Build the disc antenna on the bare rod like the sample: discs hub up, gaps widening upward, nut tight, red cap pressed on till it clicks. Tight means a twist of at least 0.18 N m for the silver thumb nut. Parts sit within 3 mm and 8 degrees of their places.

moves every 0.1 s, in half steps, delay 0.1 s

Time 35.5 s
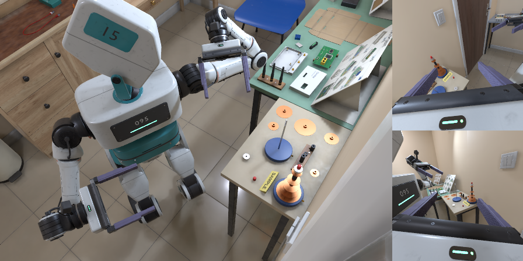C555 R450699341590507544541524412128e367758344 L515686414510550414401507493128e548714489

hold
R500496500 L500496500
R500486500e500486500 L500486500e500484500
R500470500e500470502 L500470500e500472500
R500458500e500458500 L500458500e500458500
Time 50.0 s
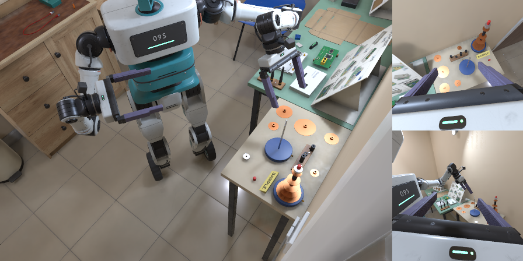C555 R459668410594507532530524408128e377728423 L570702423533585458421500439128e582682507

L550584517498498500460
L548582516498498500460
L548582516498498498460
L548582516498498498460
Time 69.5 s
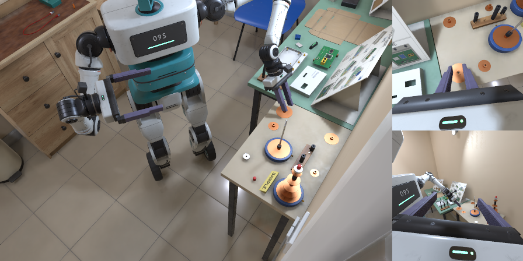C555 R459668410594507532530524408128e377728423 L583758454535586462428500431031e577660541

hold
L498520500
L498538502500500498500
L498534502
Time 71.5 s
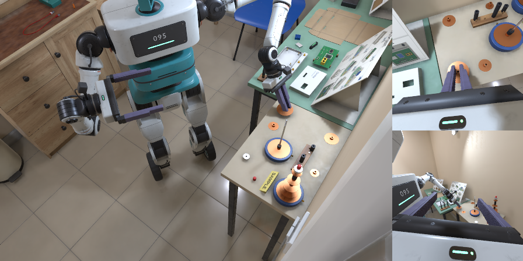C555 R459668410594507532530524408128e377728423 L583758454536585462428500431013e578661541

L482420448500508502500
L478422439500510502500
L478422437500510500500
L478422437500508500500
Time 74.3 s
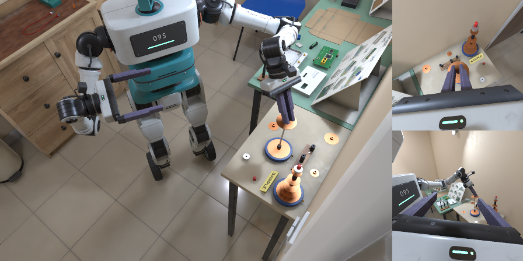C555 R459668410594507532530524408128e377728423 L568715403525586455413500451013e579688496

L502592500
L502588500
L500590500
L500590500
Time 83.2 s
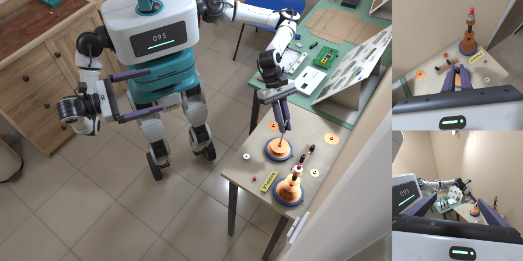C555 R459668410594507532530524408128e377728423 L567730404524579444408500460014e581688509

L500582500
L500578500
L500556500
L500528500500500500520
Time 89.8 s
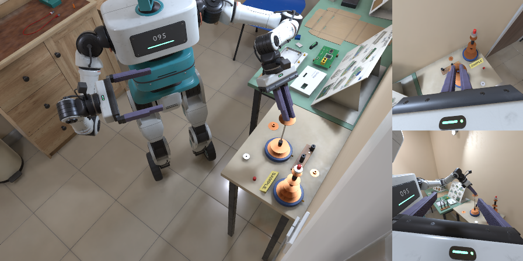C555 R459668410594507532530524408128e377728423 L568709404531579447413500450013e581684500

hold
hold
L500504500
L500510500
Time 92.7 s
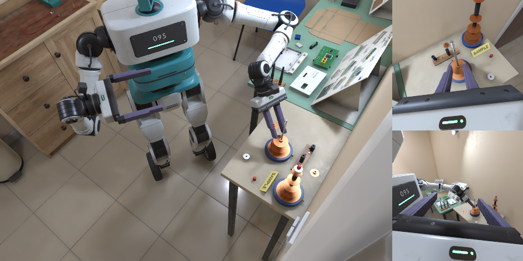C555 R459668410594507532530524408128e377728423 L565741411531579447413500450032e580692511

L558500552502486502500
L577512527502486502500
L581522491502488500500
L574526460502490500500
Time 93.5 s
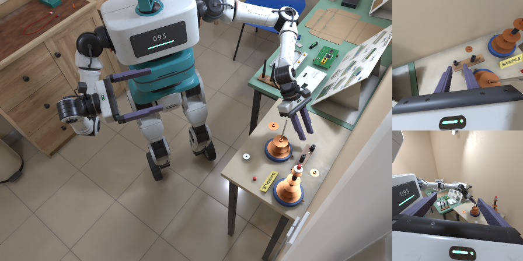C555 R459668410594507532530524408128e377728423 L594747408537581454423500437035e580689515

L538514466
L512504488
L500498498498500498500
L500500500
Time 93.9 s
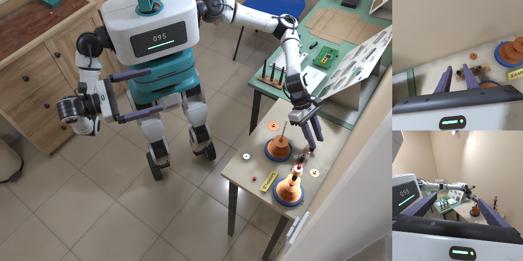C555 R459668410594507532530524408128e377728423 L601750402538580455424500435035e579693508

hold
L500504500
L500522500
L500542498
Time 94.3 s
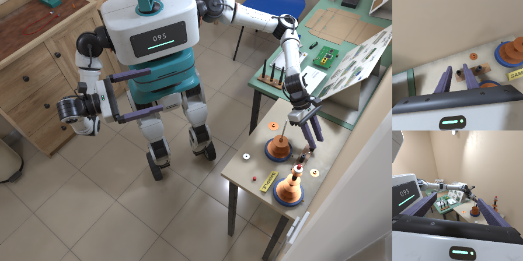C555 R459668410594507532530524408128e377728423 L601751402539580454424500435035e579693508

L500540498
L500528500
hold
hold
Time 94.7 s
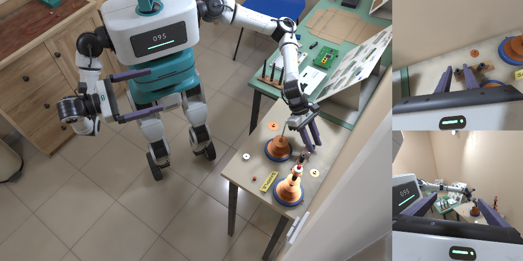C555 R459668410594507532530524408128e377728423 L601758402539580455424500435035e578696507

L500500500
L500500500500498500465
hold
L500500500
hold
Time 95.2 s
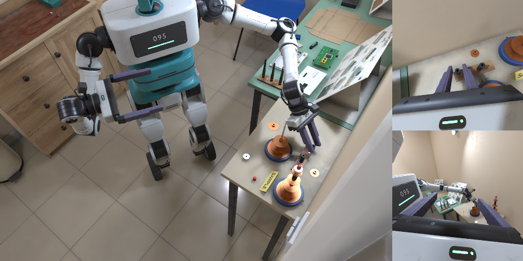C555 R459668410594507532530524408128e377728423 L601758402539580455425500434020e578696507

hold
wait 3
L500472500
L496440501500502500500e510472504
L480420509502504500500
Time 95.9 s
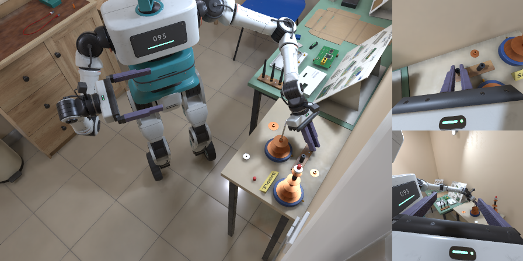C555 R459668410594507532530524408128e377728423 L601754402539580455424500435015e579694508

L469414515502508500500
L463412516500510500500
L463412516500510500500
L460414518500508500500
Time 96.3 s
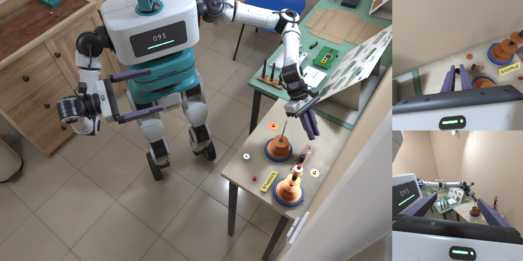C555 R459668410594507532530524408128e377728423 L595738405537580453421500439015e581688511

L460412518500508502500
L460412518502510502500
L459414515502510500500
L451422504500510500500
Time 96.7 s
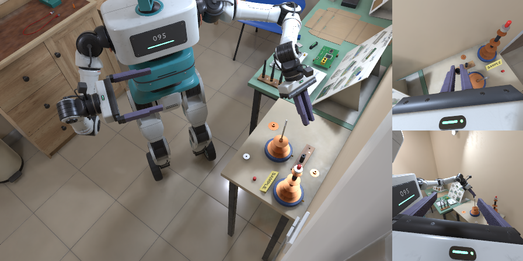C555 R459668410594507532530524408128e377728423 L587719409533580450417500444015e582682513

L439432490500510500500
L428454471
L425480461500504500500
L452502472
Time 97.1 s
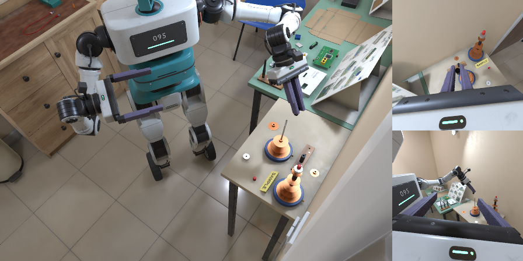C555 R459668410594507532530524408128e377728423 L572704406530580448414500450015e581682500

L484512489
L498512500500502502500
hold
hold
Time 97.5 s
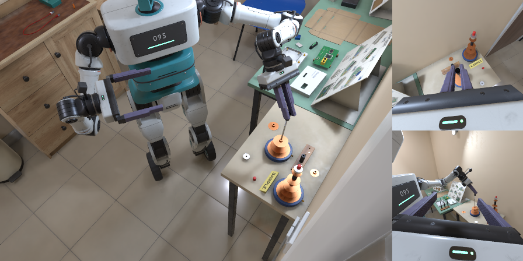C555 R459668410594507532530524408128e377728423 L567706404530580448413500451015e580683499

hold
L502504500e500494500
L502510500e501496504
L502514500e499500504
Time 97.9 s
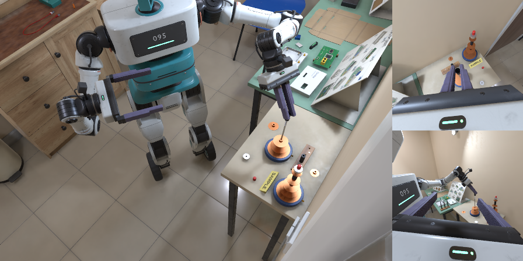C555 R459668410594507532530524408128e377728423 L568706404529580448413500451015e581683499

L502514500
L500508500
hold
hold
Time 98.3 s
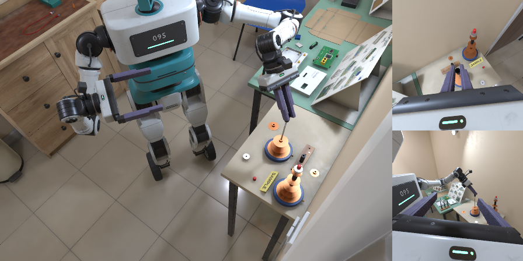C555 R459668410594507532530524408128e377728423 L568709404529580448413500451015e581683500

hold
L500536498
L500574498
L502590500
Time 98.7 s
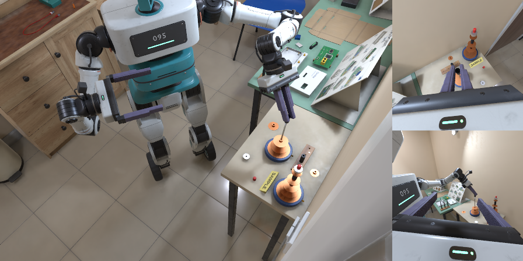C555 R459668410594507532530524408128e377728423 L568712404529580448413500451015e581684501

L502586500
L502588500
L502584500
L502558500
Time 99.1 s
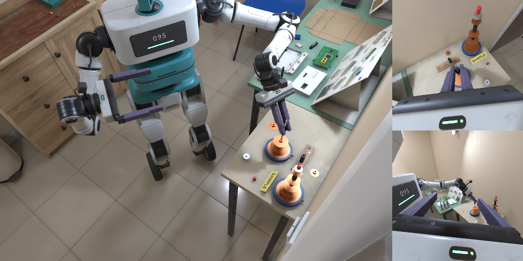C555 R459668410594507532530524408128e377728423 L568731404529580448413500451015e580689506

L502528500500498498519
L502510500
hold
hold
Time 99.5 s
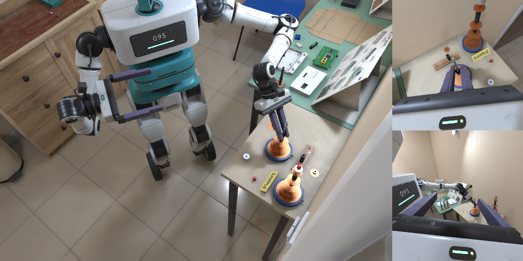C555 R459668410594507532530524408128e377728423 L568739404530580448413500450034e579692507

L498500500
hold
hold
hold
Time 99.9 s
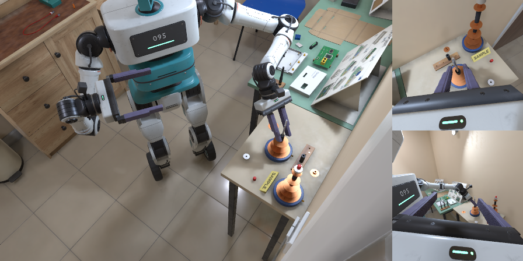C555 R459668410594507532530524408128e377728423 L568739404530580448413500450034e579692506

L485480528
L472468556500500502497
L481498574504494503500
L499540579508488503500
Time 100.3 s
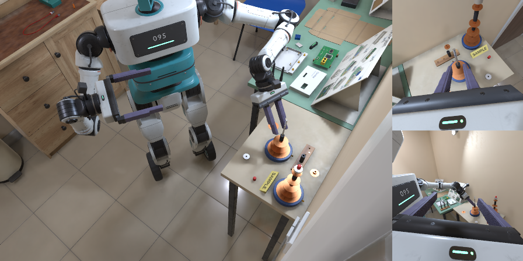C555 R459668410594507532530524408128e377728423 L564736414530581449414500449034e580689513

L509566577507486505500
L514574573507486505500
L516576574507486505500
L515572569507486505500
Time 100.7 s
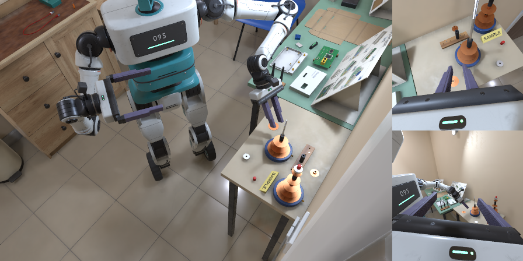C555 R459668410594507532530524408128e377728423 L566750428532584456419500441031e581686522

L509544544506490503500
L504514515
hold
hold
L500520498
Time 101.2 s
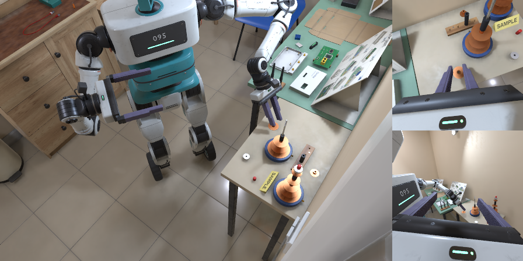C555 R459668410594507532530524408128e377728423 L568757436533586460423500437031e580683527

L498538498
L498536500
L500520500500502500500
L500508500
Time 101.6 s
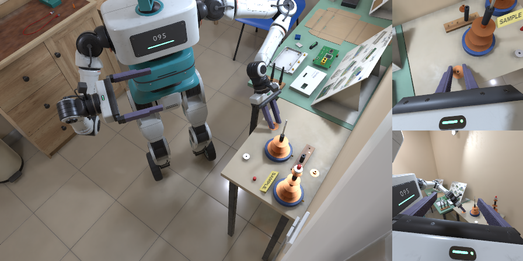C555 R459668410594507532530524408128e377728423 L568763435533586460423500437031e580686526

hold
hold
L500500500500500500469
hold
hold
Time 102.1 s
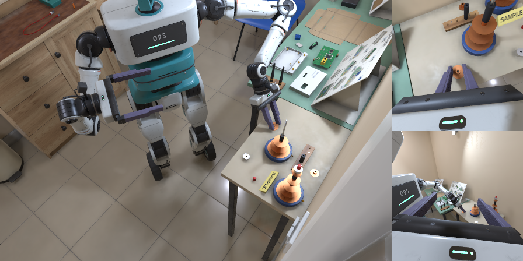C555 R459668410594507532530524408128e377728423 L568764435533586460422500437031e580686527

hold
hold
hold
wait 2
L500468500
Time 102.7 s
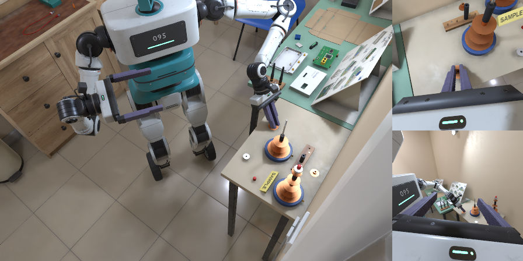C555 R459668410594507532530524408128e377728423 L568764435533586460422500437012e580686527

L500438498
L502420486500502500500
L504416474500504502500e506476491
L506412465502506502500e507484483
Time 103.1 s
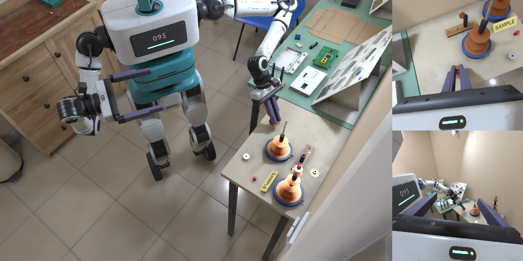C555 R459668410594507532530524408128e377728423 L568753434532586460422500438012e580682527

L507410461500508500500e504494474
L507410459500508500500e504500466
L509408457500506500500
L507408457500506500500
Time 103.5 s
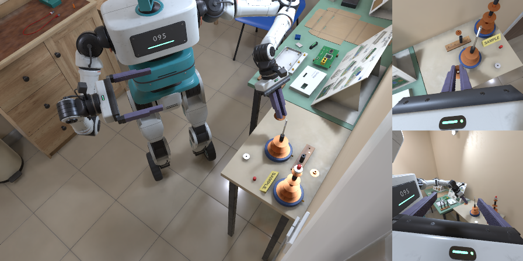C555 R459668410594507532530524408128e377728423 L570734426530586458419500442012e582680522

L507410457500508500500
L506410454498508500500
L502418450498508500500
L489450433500508498500
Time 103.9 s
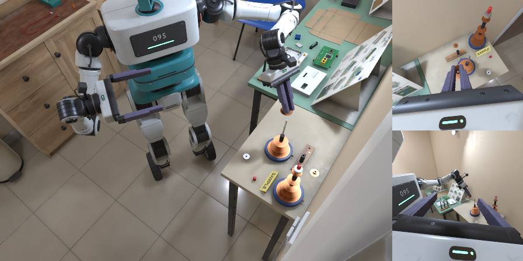C555 R459668410594507532530524408128e377728423 L571714417527586457415500447012e582681510

L477484423500506498500
L480508448
L493516483498502500500
L500512500
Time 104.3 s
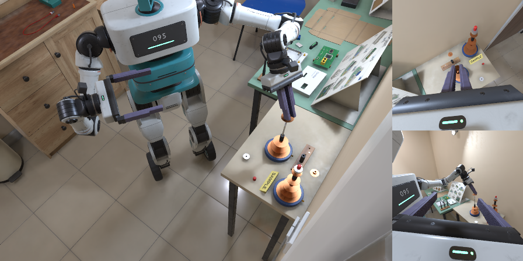C555 R459669410594507532530524408128e377728423 L568708403526586456413501450012e579683494

hold
hold
L500506500
L502510502
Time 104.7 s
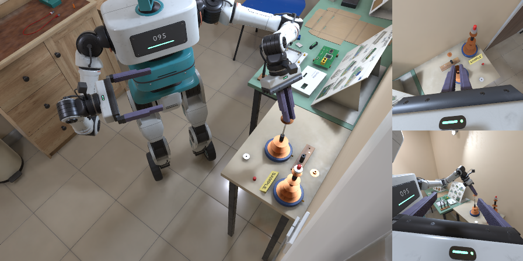C555 R459668410594507532530524408128e377728423 L568709403525586455413500451012e580683495

L502514500
L500514500
L500510500
hold
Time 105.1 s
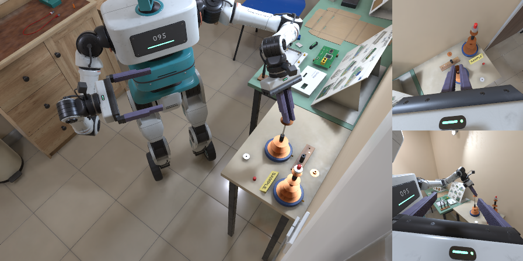C555 R459668410594507532530524408128e377728423 L568712403525586455413500451012e580684496

hold
hold
L500540500
L500580500
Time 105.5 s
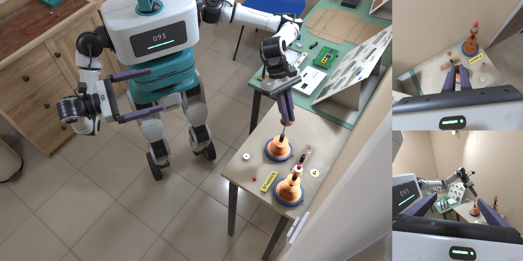C555 R459668410594507532530524408128e377728423 L568713403525586455413500451012e580684496

L500598500
L502588500
L500560500
L500530500500500500520
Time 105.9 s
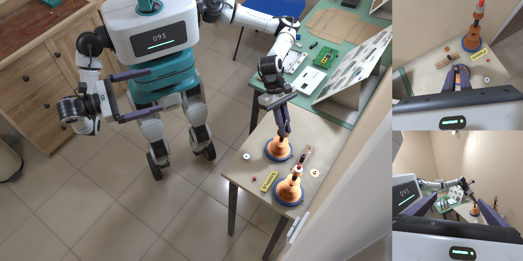C555 R459668410594507532530524408128e377728423 L568733403525586455413500451012e579690501

L500510500
hold
hold
hold
